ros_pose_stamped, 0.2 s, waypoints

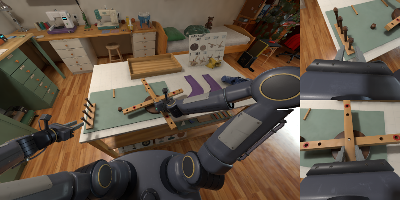R 459 -95 82, 70 26 -67, 35 -94 0, 30. L 325 375 112, 71 -25 -66, -33 -94 0, 34. Base. Camera 47 -6 633, 62 -5 -78, -8 -100 0
right_pose: {position: {x: 0.4588, y: -0.0946, z: 0.0819}, orientation: {x: -0.899, y: -0.161, z: -0.400, w: 0.071}}
right_gripper: {position: 0.0297}
left_pose: {position: {x: 0.3247, y: 0.3751, z: 0.1123}, orientation: {x: 0.899, y: -0.152, z: 0.405, w: 0.069}}
left_gripper: {position: 0.0337}
base: {forward: 0.0000, left: 0.0000, turn_left: 0.000}

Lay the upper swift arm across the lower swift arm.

right_pose: {position: {x: 0.4586, y: -0.0942, z: 0.0803}, orientation: {x: -0.899, y: -0.161, z: -0.402, w: 0.071}}
right_gripper: {position: 0.0000}
left_pose: {position: {x: 0.3245, y: 0.3753, z: 0.1123}, orientation: {x: 0.899, y: -0.152, z: 0.405, w: 0.069}}
base: {forward: 0.0000, left: -0.0001, turn_left: 0.000}
